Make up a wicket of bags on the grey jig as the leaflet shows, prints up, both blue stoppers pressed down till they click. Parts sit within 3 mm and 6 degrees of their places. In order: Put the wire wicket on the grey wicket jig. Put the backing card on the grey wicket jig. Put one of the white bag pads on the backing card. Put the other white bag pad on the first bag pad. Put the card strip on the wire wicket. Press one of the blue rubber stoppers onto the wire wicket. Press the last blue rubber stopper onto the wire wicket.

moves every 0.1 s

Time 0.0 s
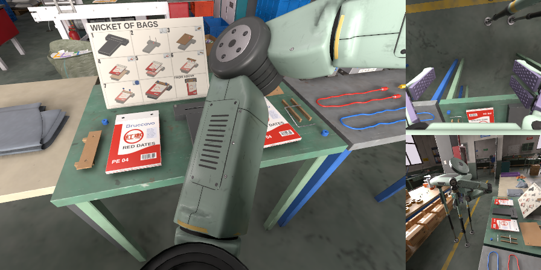C545 R581559264500600500400500490120e520531322

hold
B500499500
B499496501
B497492501
B496489501
B495485502
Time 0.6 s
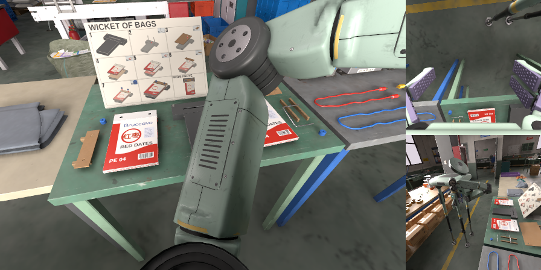C545 R581559263500600500400500490120e521531321

B495481503
B494478503
B492475503
B491472504
B490469504
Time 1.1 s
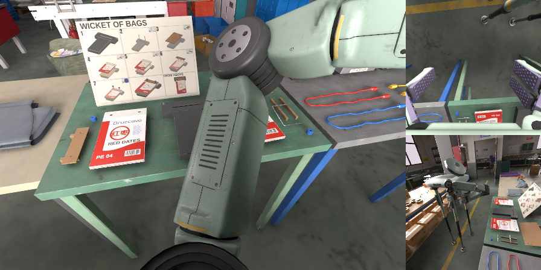C545 R581559264500600500400500490120e521531322

B490467504
B489464505
B489462506
B488460506
B488459505
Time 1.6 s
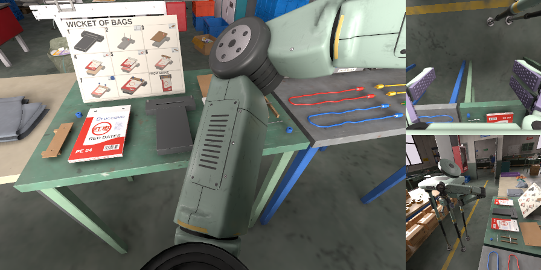C545 R581559263500600500400500490120e520531322

B487458505
B486457506
B486456506
B487457506
B487457506
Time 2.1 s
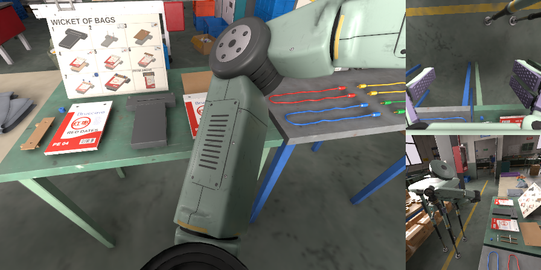C545 R581559264500600500400500490120e522531321

B487456506
B487457506
B488459506
B488460505
B488463505
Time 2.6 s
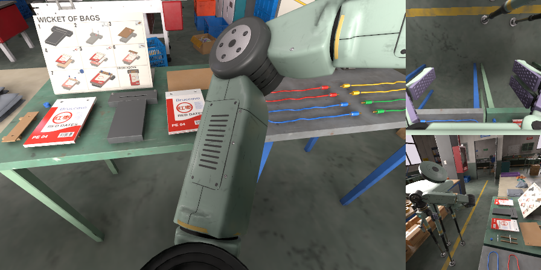C545 R581559263500600500400500490120e520531322

B489464505
B490466505
B490468504
B491471504
B492475503
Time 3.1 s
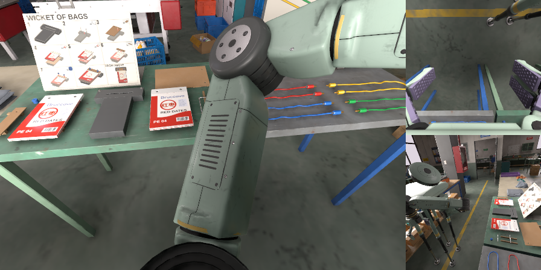C545 R581559264500600500400500490120e520531322

B493478503
B494481503
B496484502
B497488501
B497492501
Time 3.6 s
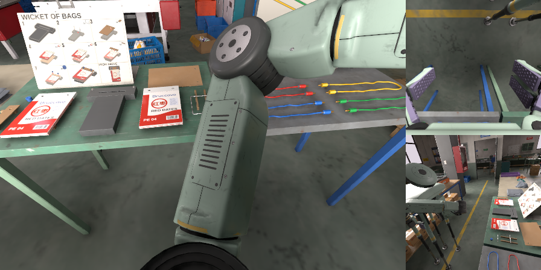C545 R581559263500600500400500490120e520531322

B498496501
hold
hold
R499497507496501495460
R499493514491503489460
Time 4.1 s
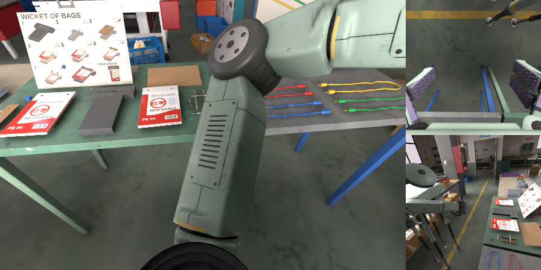C545 R581558265503600498400503491119e519533323

R498488523487505483460
R496483530483505477460e454545525
R492477539482504471460e440553522
R489472545483502466460
R487471548485498463460
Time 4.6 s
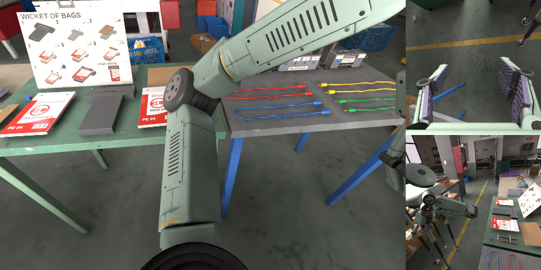C545 R578547283547582467412546491079e494560336

R485470550487495462460
R484469549488493463460
R485470548488492464460
R487471549487490464500
R490473548486490464500
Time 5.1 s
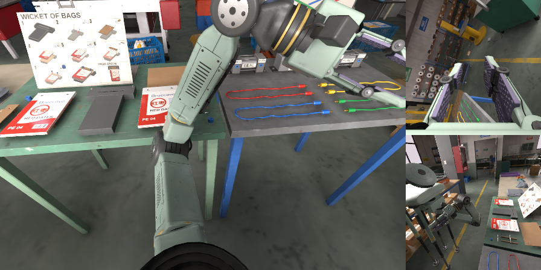C545 R570531311591521464466587465033e480601332

R492475546486491464500
R494477546485491463500
R494480543484492463500
R492483539484493463500
R487487538484493462500
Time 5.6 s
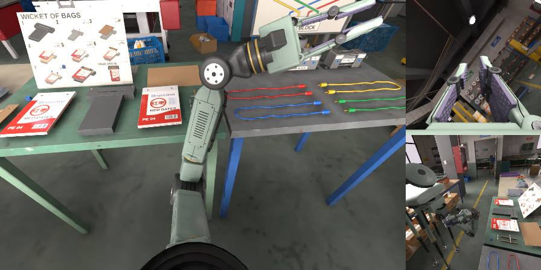C545 R564518336584449484533573440021e492634318

R482493537485492463500e545542463
R474500538484490463500e547538460
R469507538484488465500e543530461
R467513540483486470500e539522464
R468516539483486475500e538513471
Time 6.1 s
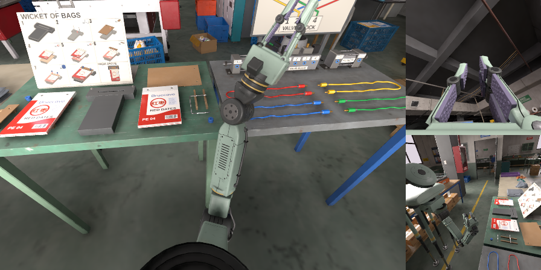C545 R548520358536409520577517439021e514652298

R470515538483484478500e541505477
R473514540481483481500e547497482
R473511541479482482500e558486485
R471509543475481480500e572472489
R471508541472481479500e580456491
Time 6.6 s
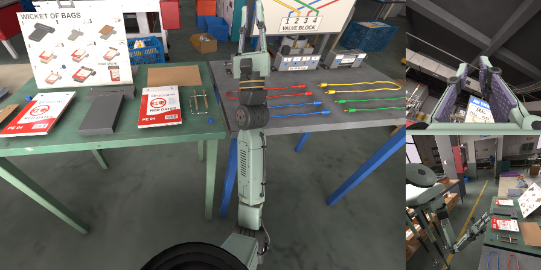C545 R531528381491419558591470472021e540648289

R469510537470481477500e583440491
R471516532470484476500e573430492
R471523527470485474500e560426495
R473529521470485474500
R476534517470485474500
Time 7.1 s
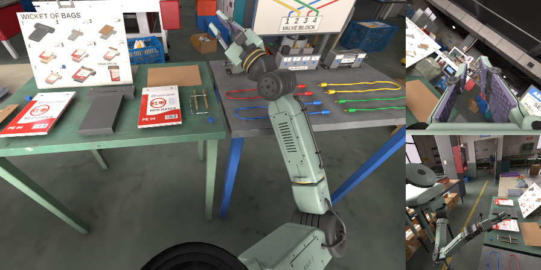C545 R514540399444475579570434529021e572615287

R479539516470485474500
R484544516471486475500
R486549517471486477500e493445530
R489555519470485478500
R492557519470486479500
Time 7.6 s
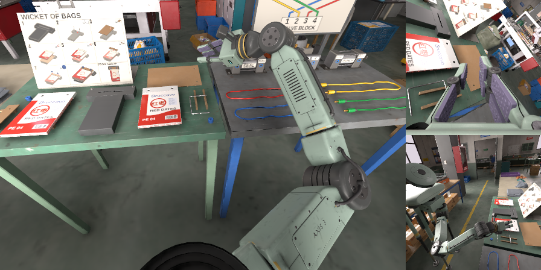C545 R504566408428544553525445579021e571587302

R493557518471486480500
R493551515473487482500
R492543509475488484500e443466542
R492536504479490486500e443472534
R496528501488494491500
